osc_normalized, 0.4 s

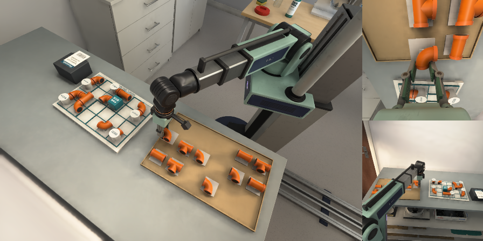R 465 473 67, 0 0 -100, 24 97 0, 30. Base. Camera 361 837 711, 6 -56 -83, -96 -25 10

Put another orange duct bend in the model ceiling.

[0.368, -0.004, 0.202, 0.003, -0.003, -0.052, 0.62, 0.000, 0.000, 0.000]
